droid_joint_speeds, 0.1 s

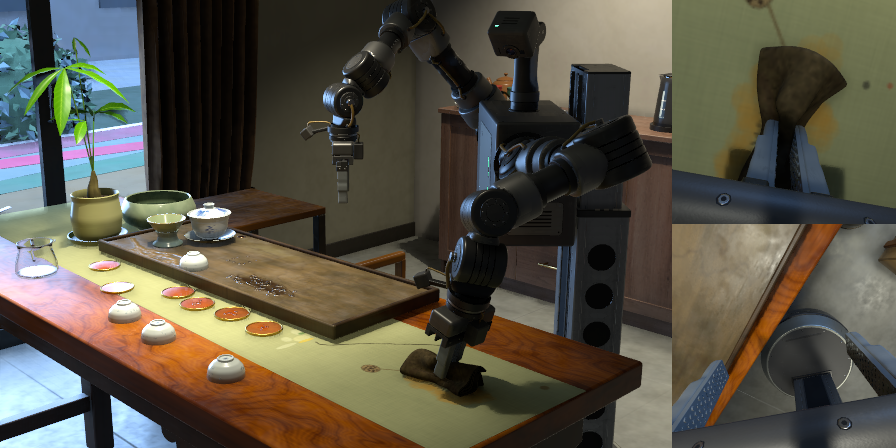R joints 143 -11 -129 97 -31 46 -156, 455 40 167, 0 0 -100, 0 -100 0, 110. L joints 40 113 -63 98 -55 29 42, 264 675 13, 22 -22 -95, -71 -71 0, 13. Torso joints 539. Camera 378 2146 651, 4 -97 -26, -100 -4 -1

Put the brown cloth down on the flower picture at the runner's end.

[0.00, 0.00, 0.00, 0.00, 0.00, 0.00, 0.00, 0.00, 0.00, 0.00, 0.00, 0.00, 0.00, 0.00, 0.00, 0.52, 0.000]
